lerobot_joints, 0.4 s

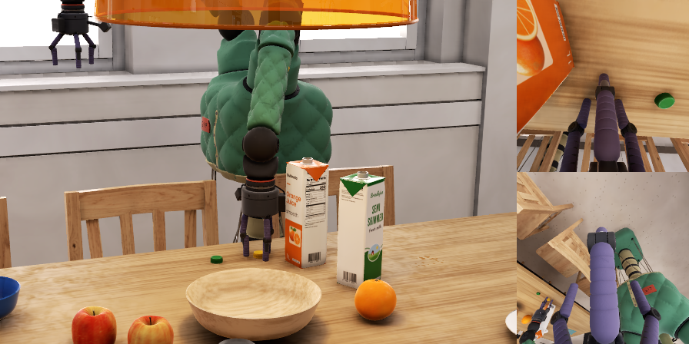R joints -23 37 11 76 -20 65 33, 573 6 1094, 0 0 -100, 0 -100 0, 102. L joints 65 48 20 55 -13 40 67, 299 730 752, 0 0 -100, 83 56 0, 46. Torso joints 281. Camera 961 2426 1372, -35 -91 -23, -93 36 1
{"right_j1.pos": -22.6, "right_j2.pos": 37.4, "right_j3.pos": 11.4, "right_j4.pos": 76.2, "right_j5.pos": -20.5, "right_j6.pos": 64.5, "right_j7.pos": 33.0, "right_grip.pos": 100, "left_j1.pos": 65.3, "left_j2.pos": 48.0, "left_j3.pos": 19.6, "left_j4.pos": 55.1, "left_j5.pos": -13.0, "left_j6.pos": 39.7, "left_j7.pos": 67.3, "left_grip.pos": 45, "t1.pos": 280.6}

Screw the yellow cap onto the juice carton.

{"right_j1.pos": -22.6, "right_j2.pos": 37.4, "right_j3.pos": 11.3, "right_j4.pos": 76.1, "right_j5.pos": -20.5, "right_j6.pos": 64.6, "right_j7.pos": 33.1, "right_grip.pos": 100, "left_j1.pos": 65.3, "left_j2.pos": 48.3, "left_j3.pos": 19.6, "left_j4.pos": 54.9, "left_j5.pos": -12.9, "left_j6.pos": 39.6, "left_j7.pos": 67.3, "left_grip.pos": 0, "t1.pos": 280.5}
